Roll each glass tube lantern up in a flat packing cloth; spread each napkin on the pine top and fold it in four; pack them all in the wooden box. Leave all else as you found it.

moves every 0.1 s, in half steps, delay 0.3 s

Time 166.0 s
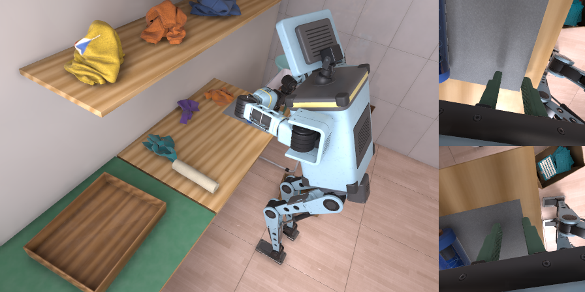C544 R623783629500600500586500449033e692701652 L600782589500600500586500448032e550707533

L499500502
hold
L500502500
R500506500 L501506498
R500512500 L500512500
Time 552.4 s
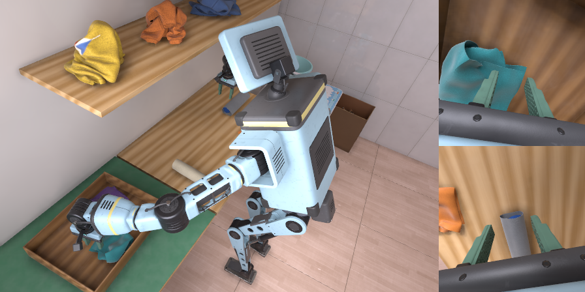C544 R531748611500600500414500552059e606710620 L408775390500600500404500529043e483703382

L496502502501536498500
L497500501500536500500
L498500499500536500496
L497500501500538500500e495494504
L496502502500538500500
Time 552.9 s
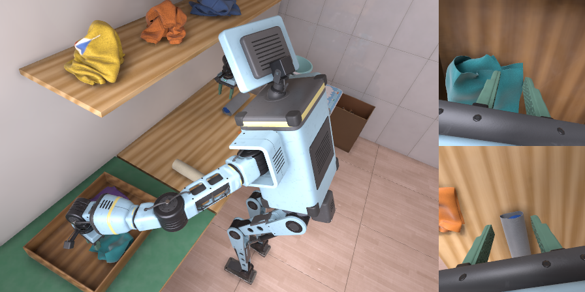C544 R531748611500600500414500552059e606710620 L407775390500600500419500559037e482704384

L496502500500536500500
L497502501501536498495
L496500502503536499500
L496500502502536501500
L497502501500536500500
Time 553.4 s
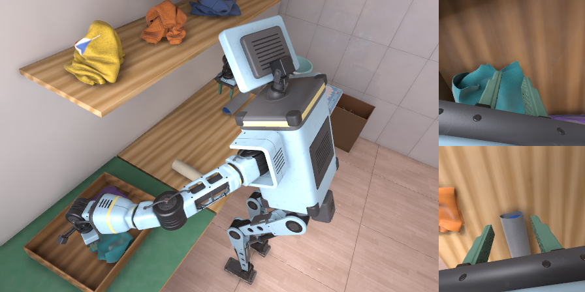C544 R531748611500600500414500552059e606710620 L406776390500600500444500583033e481704385

L497502501500538500496
L496500502500538500500
L497500501500536500497
L497502501500536500500
L496502500500536500500
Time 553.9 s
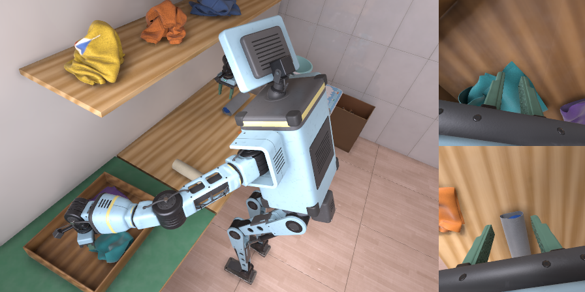C544 R531748611500600500414500552059e606710620 L405776391500600501476499597024e481704386

L496504502501536498500
L496506502501536498497
L497508501500536500500
L498510499500538500500
L499512502500536500500
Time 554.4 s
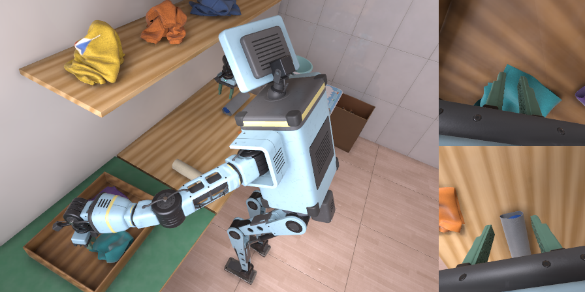C544 R531748611500600500414500551059e606710620 L404777391500600501514499599018e479705388

L499512502500532500500
L499508502500524500500
L497504501500516500500
L498502499500508500500
L500500500
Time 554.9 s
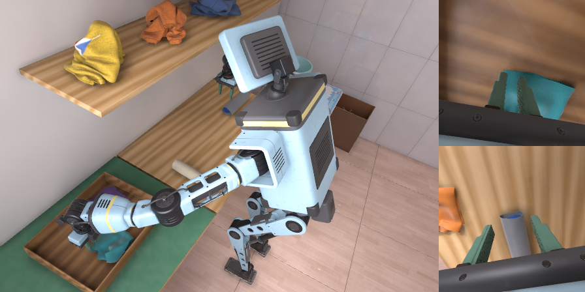C544 R531748611500600500414500551059e606710620 L404779391500600500545500589018e479707389

hold
hold
L503506499503500499500
L506512501
L506516501
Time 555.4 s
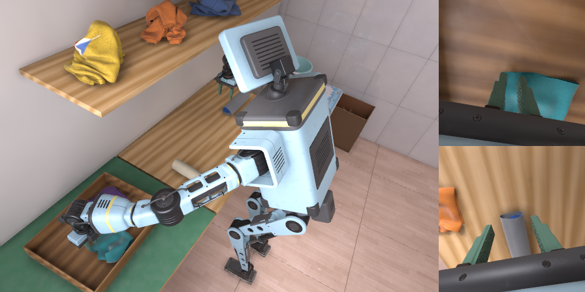C544 R531748611500600500414500552059e606710620 L404780392500600500549500587018e479707390

L503514499
L500512500
L499510502
L500508500
L500506500500500500497
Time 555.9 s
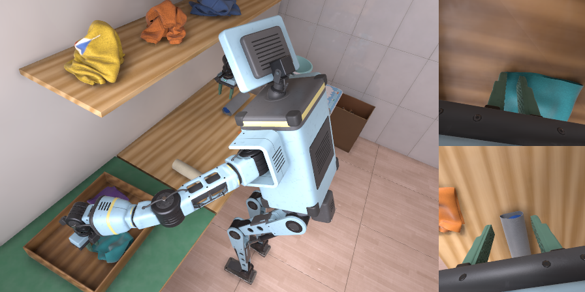C544 R531748611500600500414500552059e606710620 L405783392500600501549499587018e479708390

hold
hold
hold
hold
hold
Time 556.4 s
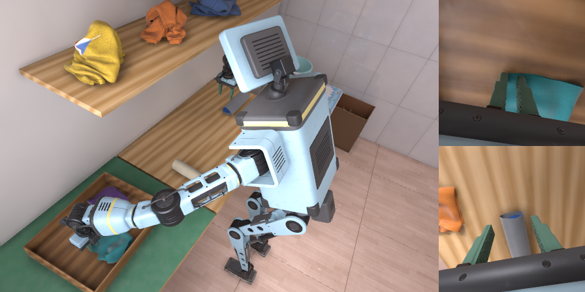C544 R532748611500600500414500552059e606710620 L404784392500600502549498587015e479709390

L501506503500500500507
L502508504501500498514e499494502
L503508507
L505506508498500499508
L507506509
L506506506500500500507
L505506508
L505506508
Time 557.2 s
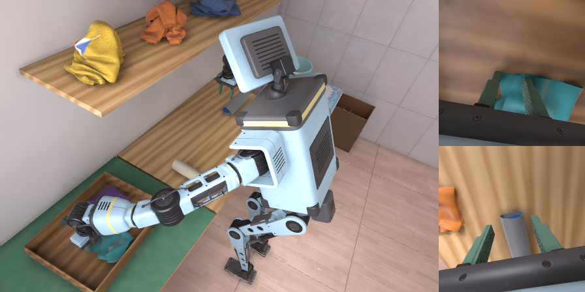C544 R532748611500600500414500552059e606710620 L405784393501600502549498587036e479708390

hold
hold
hold
hold
hold
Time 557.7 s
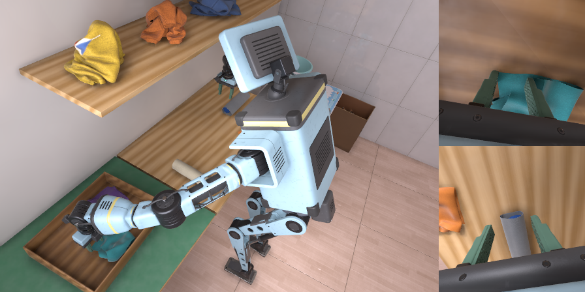C544 R532748611500600500414500552059e606710620 L406784394500600502549498587043e480707388

L502500501
L502494501501500498490
L500492500
L499490497500500500500
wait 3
L500500500500500500488
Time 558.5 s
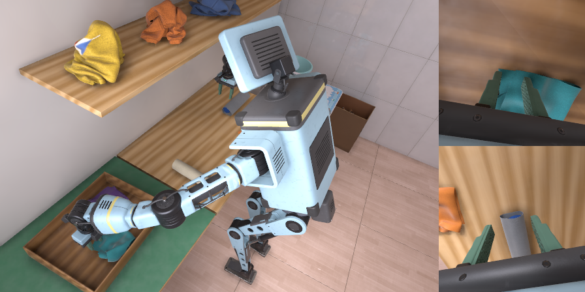C544 R531748611500600500414500552059e606710620 L406782394501600502549498587033e480707388

hold
hold
hold
L501502498500500500495
L501504498
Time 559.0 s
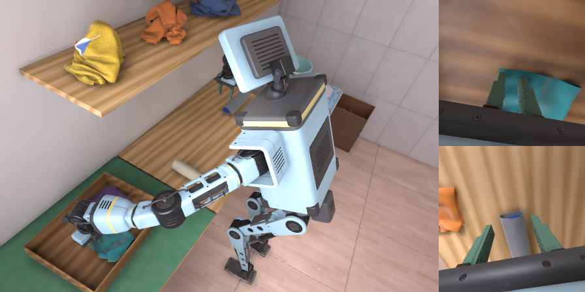C544 R531748611500600500414500552059e606710620 L406782394501600502549498587021e480707387

L498504499
hold
hold
hold
L500506500
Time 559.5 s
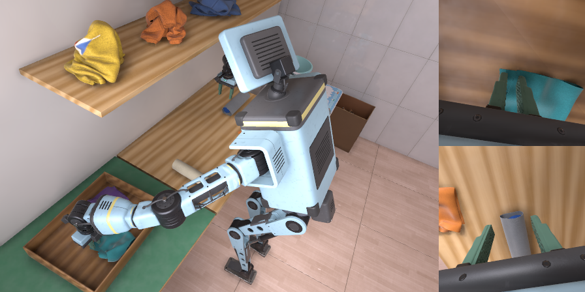C544 R531748611500600500414500552059e606710620 L406782394501600502549498587016e480707388

L500510500501500498500
L500510500
L500508500500500500506
L502508504
L504508505500500500508
L505506508
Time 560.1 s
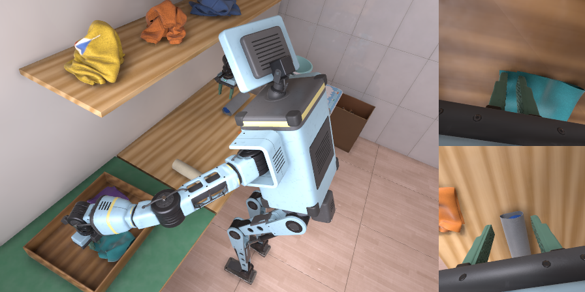C544 R531748611500600500414500552059e606710620 L406784394501600503549497587016e479708389

L505506508500500500507
L505506508
L504506505
L504506505
hold
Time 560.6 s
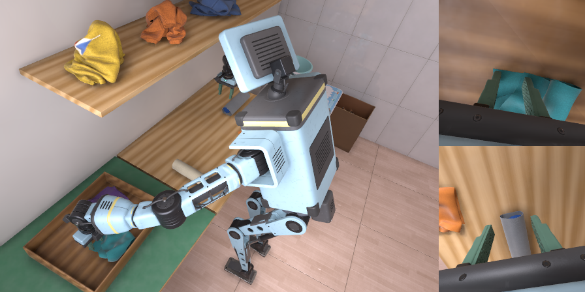C544 R532748611500600500414500552059e606710620 L406784395500600502549498587036e480707387

hold
L504506505501500498492
L505506508501502498490
L505506508501502498490
L505506508501500498490
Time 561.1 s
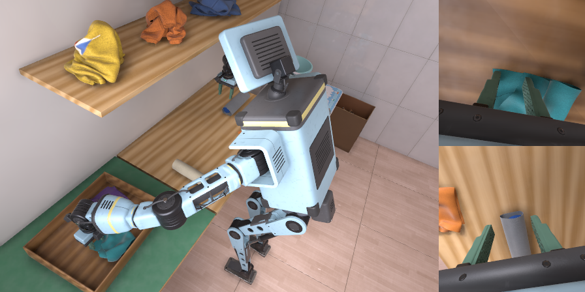C544 R532748611500600500414500552059e606710620 L407784396500600502549498587036e481707387

L505506508501500498490
L505506508501500498495
L505506508
L505506508501500498494
L505506508501500498494
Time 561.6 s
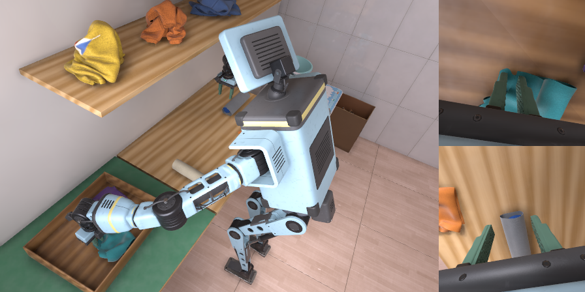C544 R532748611500600500414500552059e606710620 L408784398501600503549497587012e481707386

L504506505501500498495
L502506504
hold
hold
hold
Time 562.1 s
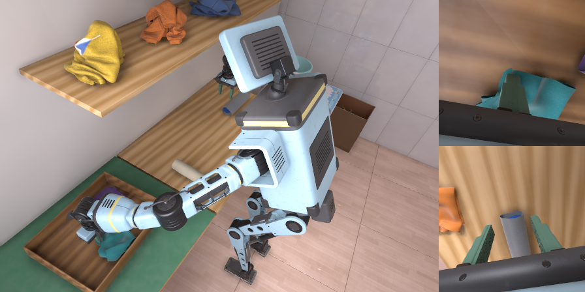C544 R532748611500600500414500552059e606710620 L409784399502600504549496587000e481707386

L498506496500500500513
L495506492500500500520
L495506490
L495506492498500499513
L496506491497500501500
L496506491497502501507
L496506491
L495506492500500500507
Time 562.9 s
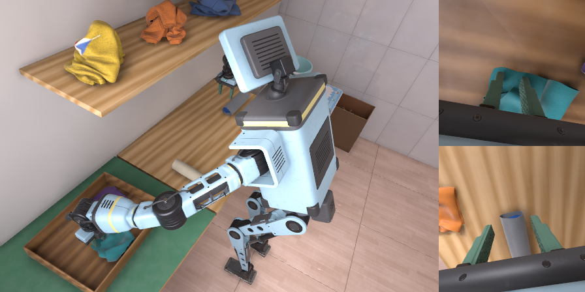C544 R532748611500600500414500552059e606710620 L408783398501600503549497587027e481707387

L496506491
L496506491
hold
hold
hold
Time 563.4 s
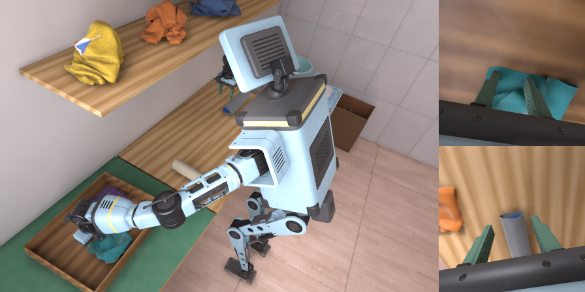C544 R532748611500600500414500552059e606710620 L406784396500600502549498587040e480708388

L501502498
L498496496498500499500
L489494491
L484494488
L482498487
L485502486
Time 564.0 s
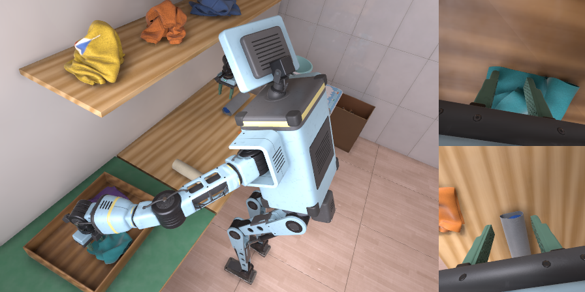C544 R531748611500600500414500551059e606710620 L406783395501600502549498587041e480708388

L492506490
L496508495
L498508499
L500508500
hold
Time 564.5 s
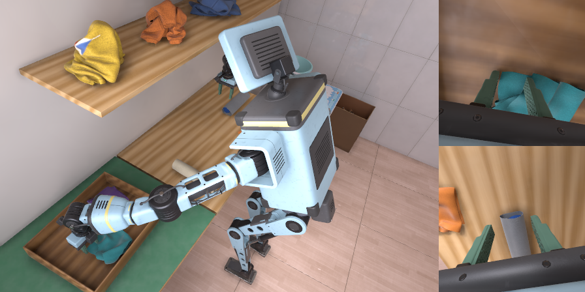C544 R531748611500600500414500552059e606710620 L402783392501600502549498587041e476709395

hold
L502508504497500501494
L503508507497500501488
L502508504
L502508504500500500493
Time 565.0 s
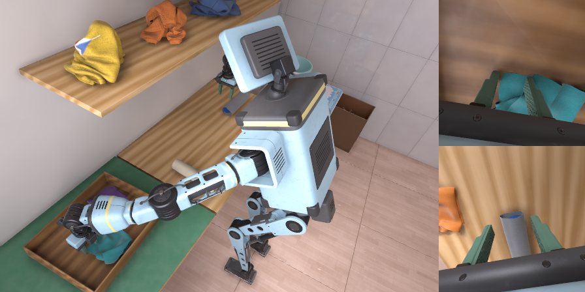C544 R532748611500600500414500552059e606710620 L402784391501600502549498587041e476709396

L503508507
L504508505
hold
hold
hold
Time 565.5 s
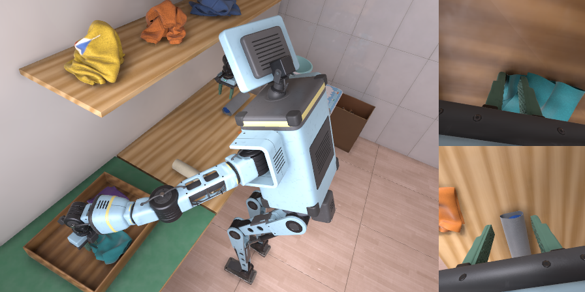C544 R532748611500600500414500551059e606710620 L403784393500600502549498587021e477709394

L502508504500500500494
L503508507501500498490
L504508505
L502508504498500499494
L504508505500500500495
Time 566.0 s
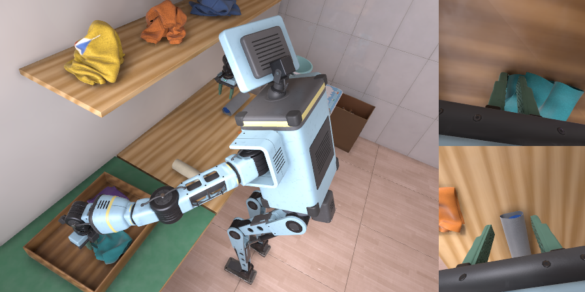C544 R532748611500600500414500552059e606710620 L403784394501600503549497587011e477709393

L504508505500500500495
hold
hold
hold
L501504503
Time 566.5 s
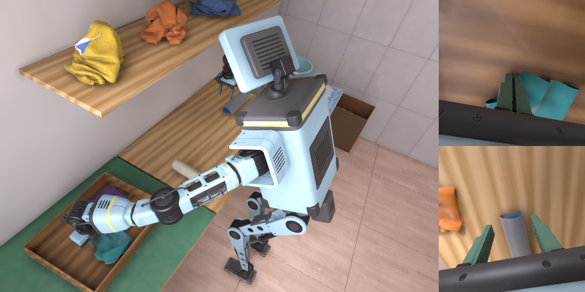C544 R532748611500600500414500551059e606710620 L404784395501600503549497587002e478709392

L501500503500502500500
L501494503
L502484501499504502500
L502474501501506503500
L502466501501510505500
L503460502500514507500
L506454501500518507500
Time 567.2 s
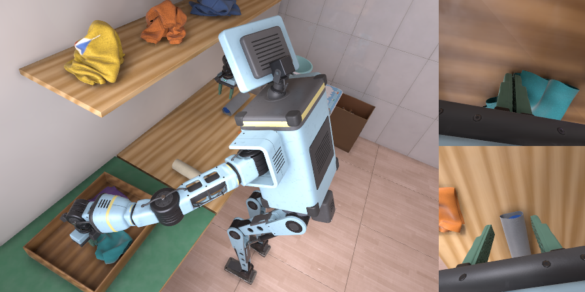C544 R531748611500600500414500552059e606710620 L404781395500600502551498586002e479707389

L507448500502522508500
L507444500503526511500
L507442500503526511500
L507444500502526508500
L506450501502524508500
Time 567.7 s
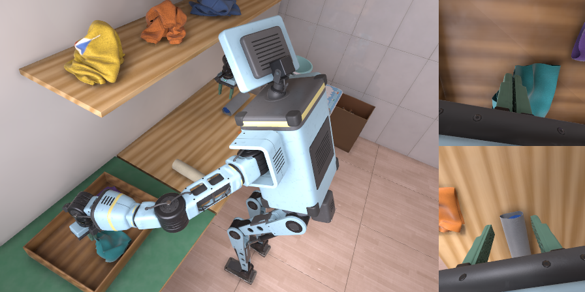C544 R531748611500600500414500552059e606710620 L405770396494600503563501578002e484702381

L505458503502520508500
L504470500501514505500
L502480501501510503500
L500490500
hold
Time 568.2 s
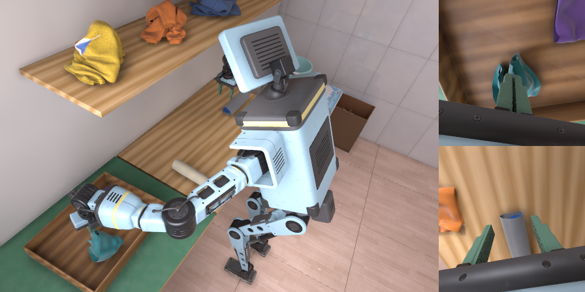C544 R531748611500600500414500552059e606710620 L407756396486599507578507562002e490696373

hold
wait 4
L502494501499504502500
L502486501500506504500
L503474499499510509500
L504464500500516512500
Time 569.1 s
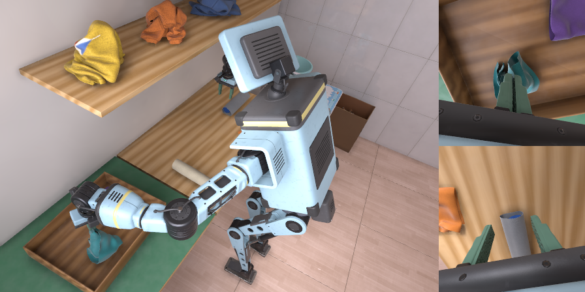C544 R531748611500600500414500552059e606710620 L408754396485599508581507558002e491695372

L504454500501520514500
L504448500501522514500
L505444503500524516500
L505444503500524516500
L506446501500524516500
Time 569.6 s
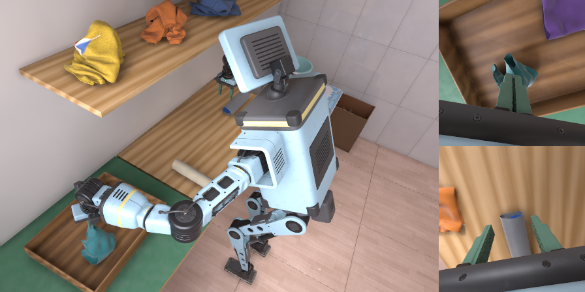C544 R531748611500600500414500551059e606710620 L409746396477597510586515549002e495692368

L506446501500524516500
L505452503501522514500
L505458503500518512500
L502470501500512507500
L501482503500508504500
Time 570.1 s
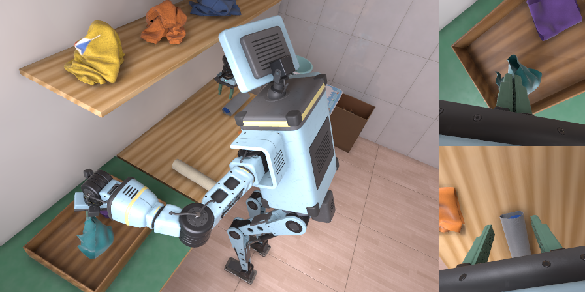C544 R531748611500600500414500552059e606710620 L410731396465592516591529528002e502687362

L500492500
hold
hold
hold
hold
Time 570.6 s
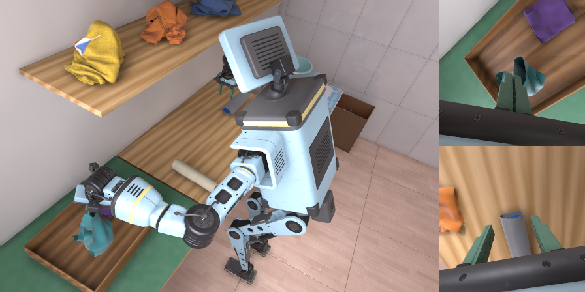C544 R531748611500600500414500552059e606710620 L411724397461590520592536519002e505685361

hold
hold
hold
hold
hold
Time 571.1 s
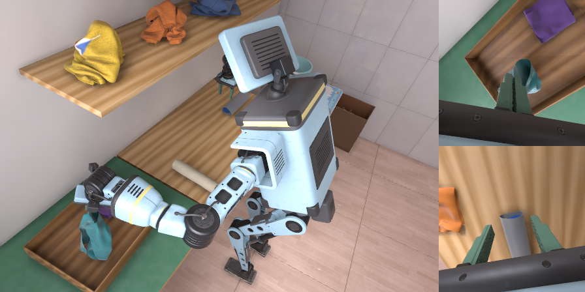C544 R531748611500600500414500552059e606710620 L411724397461590520592535519002e505685361

hold
hold
hold
hold
hold
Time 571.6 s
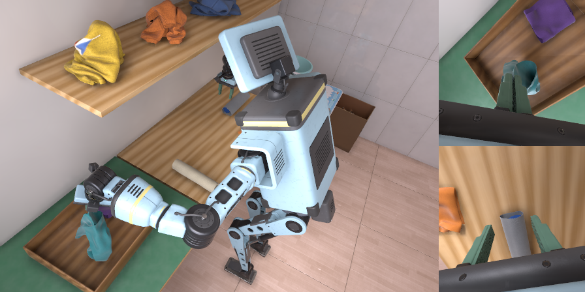C544 R531748611500600500414500552059e606710620 L411724397461590519592535519002e505685361

hold
hold
hold
hold
hold
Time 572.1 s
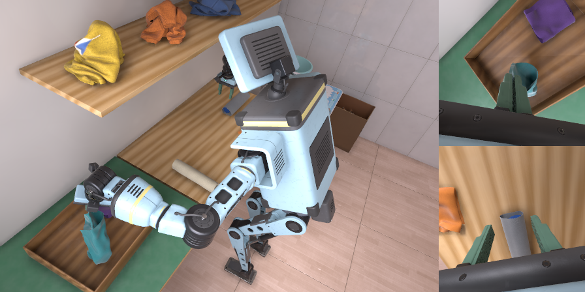C544 R531748611500600500414500552059e606710620 L411724397461590520592535519002e505685361

hold
hold
hold
hold
hold
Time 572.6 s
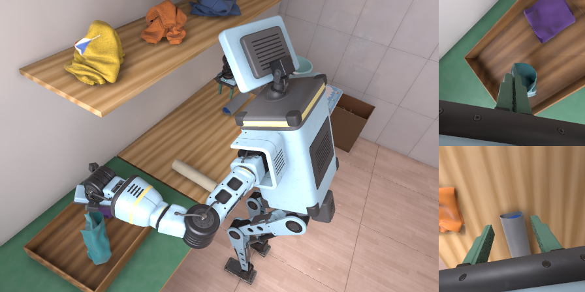C544 R531748611500600500414500552059e606710620 L411724397461590520592535519002e505685361

hold
hold
hold
hold
hold
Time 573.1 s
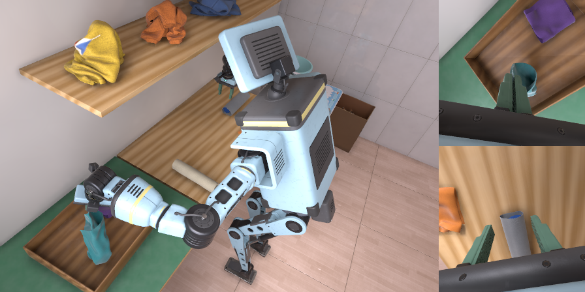C544 R531748611500600500414500552059e606710620 L411724397461590520592535519002e505685361

hold
L500498500499502502500
L500494500501502503500
L500490500500504504500
L502482501499508509500
L501474503497510512500
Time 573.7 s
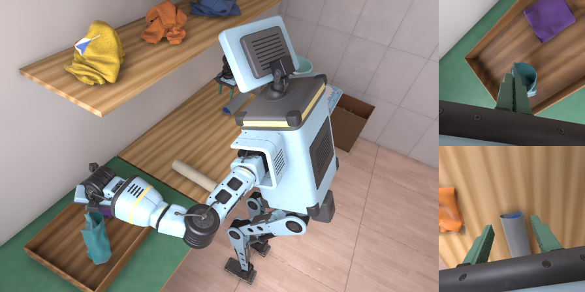C544 R531748611500600500414500552059e606710620 L411724397461590519592536518002e505685361

L501464503496514514500
L502458501497516517500
L503450502497518521500
L503446502496520523500
L502444504497522524500
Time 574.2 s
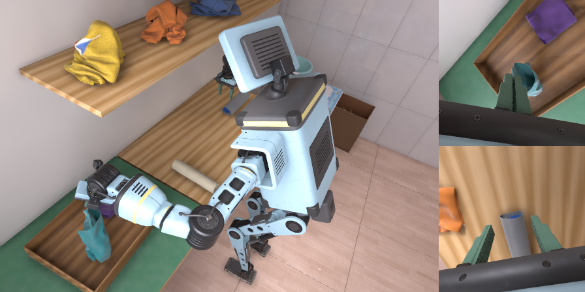C544 R531748611500600500414500552059e606710620 L411718397455587521589544511002e508683359

L502444504497522524500
L502444504496520523500
L502442504494520525500
L504444505496522526500
L504444505496522523500
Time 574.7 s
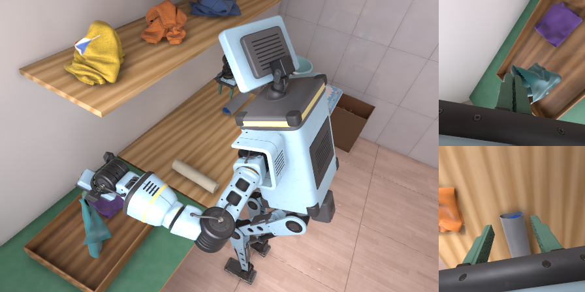C544 R531748611500600500414500552059e606710620 L412702398441575529577564491002e515680356

R499500497499500502500 L507450511498518520500
R499498497496500502500 L510454518498516520500
R500496496493500503500 L517462526497514517500e509504496
R499496495492500505500 L523470535499512513500e509506496
R498496492490500508500 L526480546500510507500
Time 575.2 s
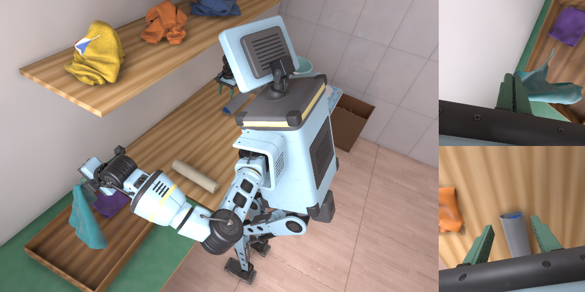C544 R531748611500600499414500552059e607710620 L414688399433564537560577477002e519679354

R499494490489500510497 L529486552501506505500
R498494487487500511500 L534492560502504504500
R499494486485498510500 L538496565
R498494487485498510500 L537498567502502501500
R497492486484500511500 L537498567502504501500
